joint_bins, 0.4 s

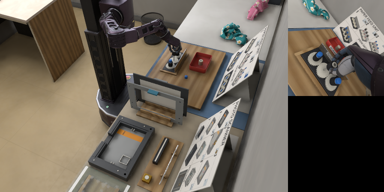R joints 118 52 -115 127 68 -59 66, 468 -121 107, 0 0 -100, 96 28 0, 19, tips 13 23 105, 20 54 106, 5 55 105, -9 35 47, -18 35 43. Torso joints 554. Base. Camera 901 -1339 1130, -32 59 -74, 91 42 -6

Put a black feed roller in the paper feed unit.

118 129 126 129 114 132 135 13 128 128 128 128 128 128 128 128 128 128 128 128 128 128 128 128 128 128 128
